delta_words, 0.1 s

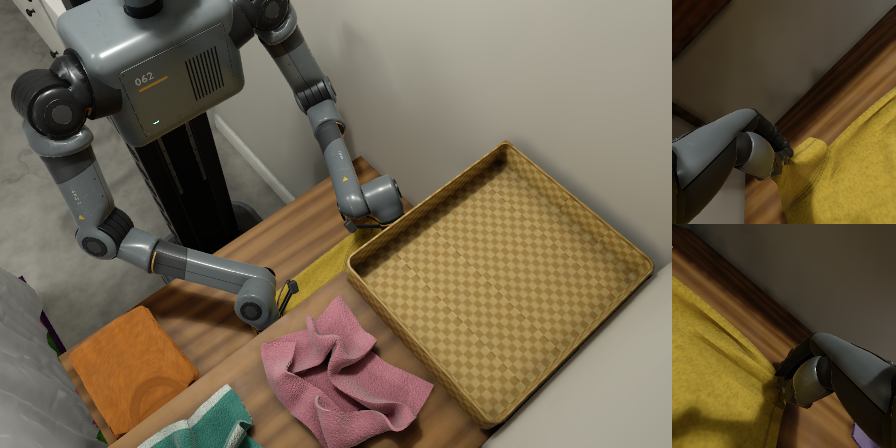R -42 1197 307, 8 99 -10, 64 -13 -76, 0, tips 17 46 120, 25 58 124, 6 57 124, -13 52 121. L 187 1120 484, 14 98 -16, -49 21 85, 0, tips 17 -52 118, 24 -56 124, 6 -54 123, -13 -50 121. Base. Camera 2010, 2 87 49, 100 -2 0

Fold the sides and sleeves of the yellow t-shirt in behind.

R left 2 up 5 away 3 tipnear 2 ccw 1 tipright 1t505526485i498478490m500489495r500500500 L left 17 up 5 away 19 tipnear 2 ccw 4 tipright 1t505478487i498521490m500509496r500500500 B500500500
